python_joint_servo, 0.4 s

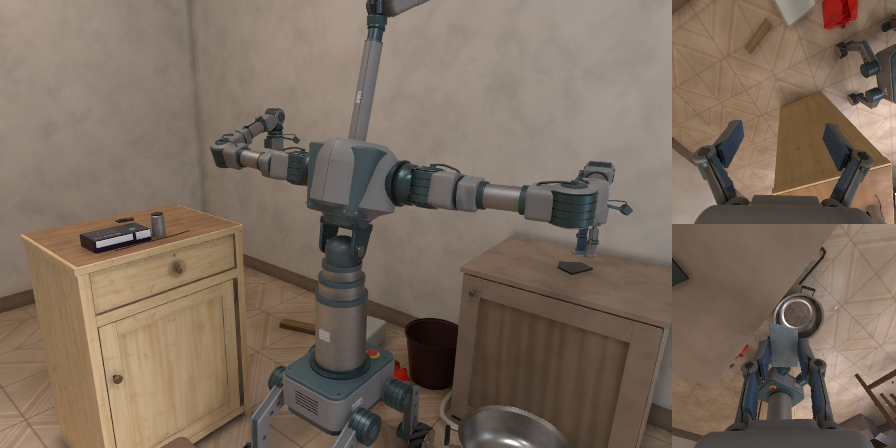R joints 93 93 -73 100 -89 95 -123, 403 -570 801, -1 0 -100, -77 -64 1, 35. L joints 95 101 -59 97 94 -111 -32, 334 619 906, 0 0 -100, -49 -87 0, 96. Torso joints 164. Base. Camera -1008 -786 1234, 75 60 -28, 63 -78 1
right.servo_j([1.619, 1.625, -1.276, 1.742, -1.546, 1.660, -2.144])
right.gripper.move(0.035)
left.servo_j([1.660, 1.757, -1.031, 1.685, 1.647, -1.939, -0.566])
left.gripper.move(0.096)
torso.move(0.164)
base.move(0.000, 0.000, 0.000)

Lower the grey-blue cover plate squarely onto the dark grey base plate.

right.servo_j([1.618, 1.627, -1.277, 1.743, -1.546, 1.657, -2.144])
right.gripper.move(0.032)
left.servo_j([1.660, 1.756, -1.030, 1.686, 1.646, -1.941, -0.564])
base.move(0.007, 0.001, 0.223)
